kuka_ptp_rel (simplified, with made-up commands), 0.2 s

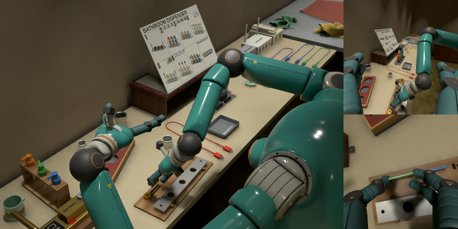R joints 120 13 -108 94 -115 63 36, 475 111 68, 53 3 -85, -10 -99 -10, 35, tips 0 -27 145, 12 29 147, -12 22 145. L joints 31 62 26 110 -48 71 -125, 427 259 422, 28 -96 -7, -96 -29 5, 126, tips 0 75 145, 12 -74 147, -12 -74 147. Torso joints 450. Base. Camera -149 883 969, 49 -68 -54, -81 -59 0

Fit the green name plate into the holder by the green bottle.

R: PTP_REL {A1 0.37, A2 1.04, A3 0.14, A4 0.53, A5 0.33, A6 -0.14, A7 -0.62}
R: GRIP(20.5)
L: PTP_REL {A1 0.04, A2 0.01, A3 -0.05, A4 0.02, A5 -0.02, A6 -0.04, A7 0.02}
